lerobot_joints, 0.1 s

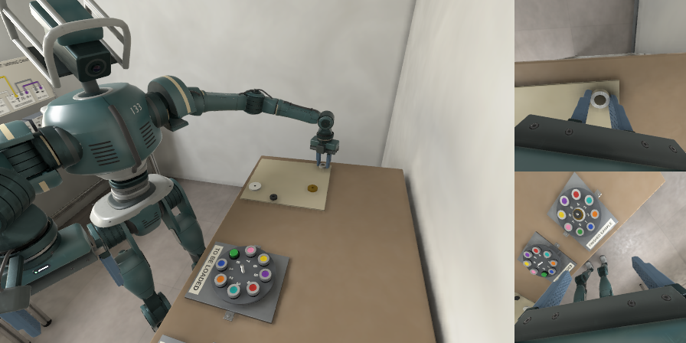R joints 105 52 -89 94 -79 102 -126, 477 -271 1165, 0 0 -100, -18 -98 0, 110. L joints 44 70 -53 49 84 -75 -109, 394 659 886, 0 0 -100, 99 12 0, 32. Torso joints 475. Base. Camera 866 -233 1542, -58 59 -56, 75 66 -9
{"right_j1.pos": 105.4, "right_j2.pos": 51.5, "right_j3.pos": -89.1, "right_j4.pos": 93.8, "right_j5.pos": -79.3, "right_j6.pos": 102.1, "right_j7.pos": -126.3, "right_grip.pos": 100, "left_j1.pos": 43.6, "left_j2.pos": 70.3, "left_j3.pos": -52.5, "left_j4.pos": 48.6, "left_j5.pos": 84.1, "left_j6.pos": -75.4, "left_j7.pos": -109.2, "left_grip.pos": 29, "t1.pos": 475.3, "forward.pos": 0.0, "left.pos": 0.0, "turn_left.pos": 0.0}

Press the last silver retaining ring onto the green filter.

{"right_j1.pos": 105.4, "right_j2.pos": 51.5, "right_j3.pos": -89.1, "right_j4.pos": 93.8, "right_j5.pos": -79.3, "right_j6.pos": 102.1, "right_j7.pos": -126.4, "right_grip.pos": 100, "left_j1.pos": 44.1, "left_j2.pos": 73.0, "left_j3.pos": -51.8, "left_j4.pos": 53.2, "left_j5.pos": 84.2, "left_j6.pos": -77.7, "left_j7.pos": -106.8, "left_grip.pos": 20, "t1.pos": 475.3, "forward.pos": 0.0, "left.pos": 0.1, "turn_left.pos": 0.0}
